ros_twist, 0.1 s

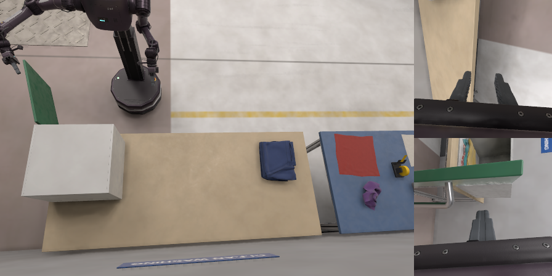R 446 -590 1128, 83 49 -26, 22 13 97, 0. L 448 276 1054, 69 3 -72, -72 -3 -69, 40. Base. Camera 1432 475 2686, -33 11 -94, 2 99 10

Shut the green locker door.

right_twist: {linear: {x: -0.013, y: 0.050, z: 0.007}, angular: {x: 0.00, y: 0.00, z: 0.00}}
right_gripper: {position: 0.000}
left_twist: {linear: {x: 0.000, y: 0.000, z: 0.000}, angular: {x: 0.00, y: 0.00, z: 0.00}}
left_gripper: {position: 0.040}
cmd_vel: {linear: {x: 0.000, y: 0.000}, angular: {z: 0.00}}
